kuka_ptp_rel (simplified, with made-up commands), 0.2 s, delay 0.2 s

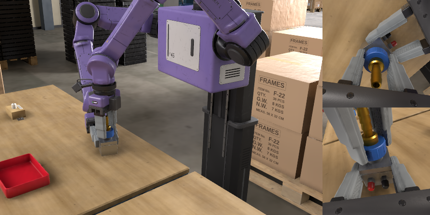R joints 103 18 31 105 106 -47 10, 449 60 32, 20 95 -26, 98 -20 0, 50. L joints 143 -10 22 107 1 -42 164, 453 76 71, 0 0 -100, -85 -52 0, 41. Torso joints 757. Base. Camera 823 985 520, -49 -79 -36, -85 53 0

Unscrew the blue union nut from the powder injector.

R: GRIP(39.3)
L: GRIP(60.9)
